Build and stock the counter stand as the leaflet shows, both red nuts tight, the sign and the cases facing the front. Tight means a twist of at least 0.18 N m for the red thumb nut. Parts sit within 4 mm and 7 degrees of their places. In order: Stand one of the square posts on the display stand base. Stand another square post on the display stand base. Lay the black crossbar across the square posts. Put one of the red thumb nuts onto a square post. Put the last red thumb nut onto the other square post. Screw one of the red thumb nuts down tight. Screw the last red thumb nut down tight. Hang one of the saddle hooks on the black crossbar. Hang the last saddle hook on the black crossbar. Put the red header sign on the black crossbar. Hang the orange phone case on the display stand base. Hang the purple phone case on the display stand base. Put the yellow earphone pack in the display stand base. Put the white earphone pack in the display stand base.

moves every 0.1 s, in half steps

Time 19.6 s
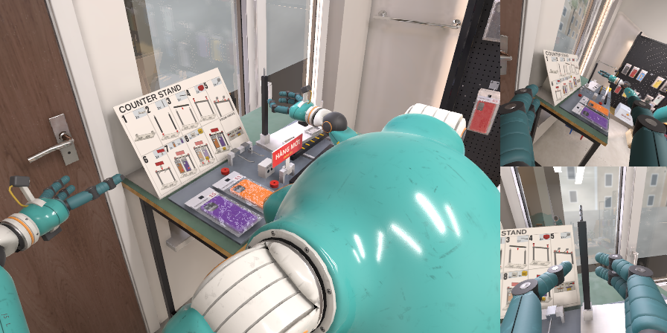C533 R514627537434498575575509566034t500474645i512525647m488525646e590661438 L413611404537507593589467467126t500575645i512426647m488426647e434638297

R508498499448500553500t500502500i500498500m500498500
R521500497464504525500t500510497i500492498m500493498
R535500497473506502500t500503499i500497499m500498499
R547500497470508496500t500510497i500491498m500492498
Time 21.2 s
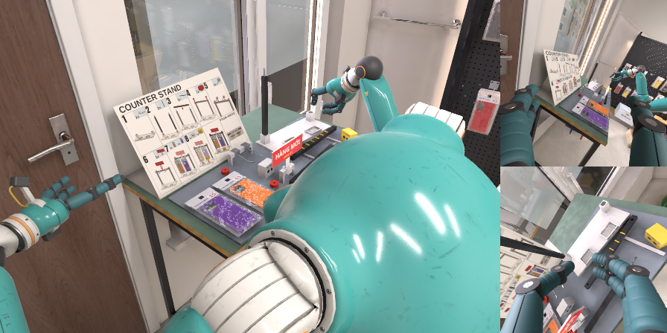C533 R549631532461572558587548499026t500478645i512520646m488521647e595648456 L413611404537507593589467467126t500575645i512426647m488426647e434639297

R507512491469516487500e525454536
R497514490472516486500e517456535
R492520487472518486500e511458534
R490520486472518486500e506460531
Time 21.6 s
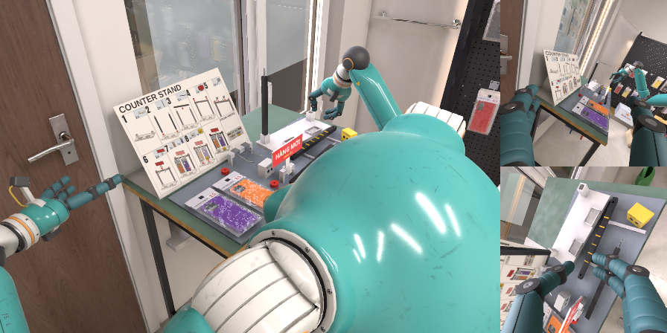C533 R548635529476586545590537478026t500478645i512520646m488521647e599638464 L413612404537507593589467467126t500575645i512426647m488426647e434638297

R490526482472520486500e500464528
R489528480474520486500e497470524
R489534478473520488500e499472522
R488536474473520488500e505468519
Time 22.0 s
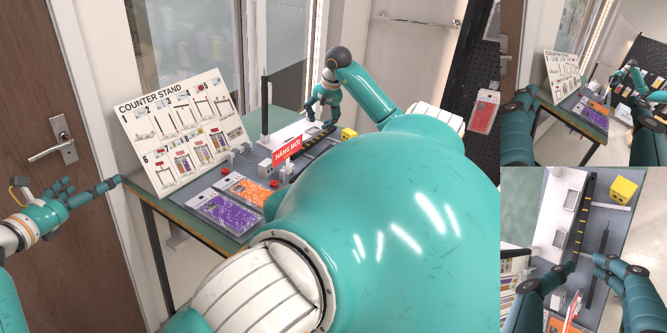C533 R547641525489594531589523460026t500478645i512520646m488521647e599631469 L413612404537507593589467467126t500575645i512426647m488426647e434638297

R488542470473522488500e508468517
R488544468475524490500e504472515
R488548468475522490500e499482510
R488544472479520493500e493488509
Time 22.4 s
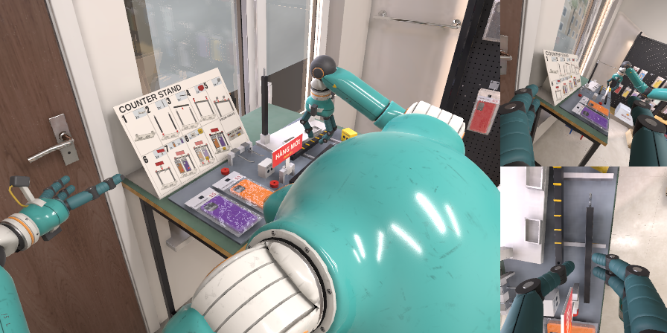C533 R544652517502599511581505441026t500478645i512520646m488521647e600626473 L413611404537507593589467467126t500575645i512426647m488426647e434638297

R489536476483516493500e493494507
R492526483487512494500e493498505
R497512492492506497500e495496503
hold
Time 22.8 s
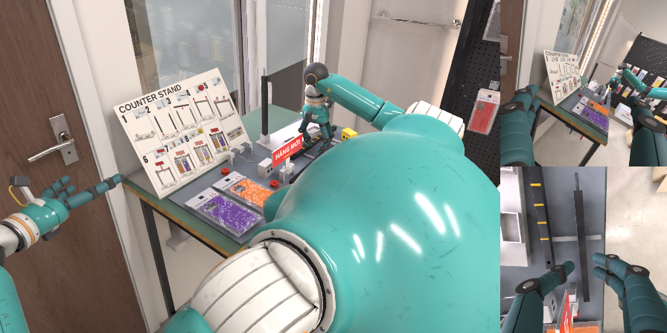C533 R543657513506600502576497435026t500478645i512520646m488521647e598624474 L413611404537507593589467467126t500575645i512426647m488426647e434638297

R500502498
hold
hold
R499516504e508494499
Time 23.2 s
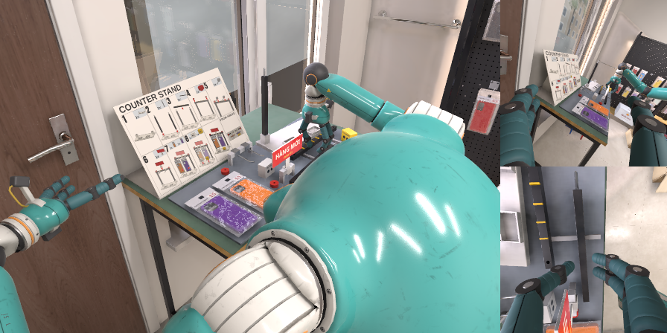C533 R543658513506600502576497435026t500478645i512520646m488521647e599624474 L413611404537507593589467467126t500575645i512426647m488426647e434638297

R499540508500498500500e518486501
R503552508e522484501
R503552505e520488499
R502542500e514492498
